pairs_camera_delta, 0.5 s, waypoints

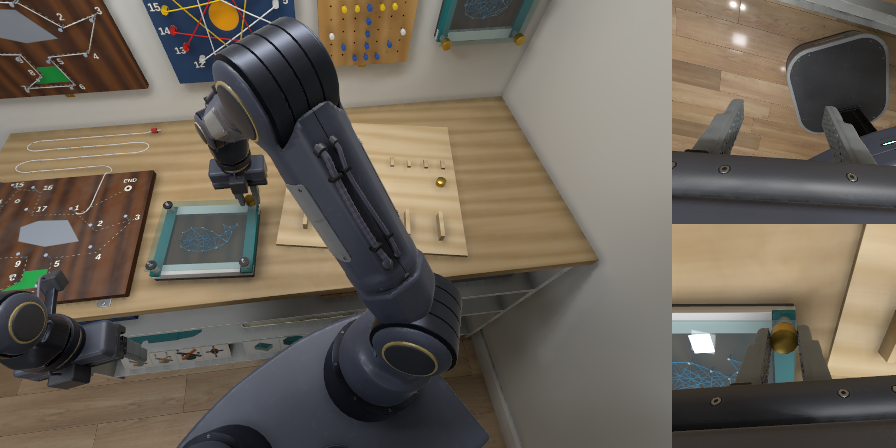R -203 -58 765, 0 53 85, 99 -11 7, 24. L -361 224 530, 0 53 85, 96 -23 14, 72. Base. Head -36 58. Camera 690, 0 -53 -85

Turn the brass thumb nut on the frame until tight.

R: position x=+0 y=+0 z=+1 rotation rx=-0.3 ry=+32.9 rz=+53.2 grip=-13 | L: position x=+0 y=+0 z=+0 | base forward=+0 left=+0 turn_left=+0.0 | head pan=+0.1 tilt=-0.1
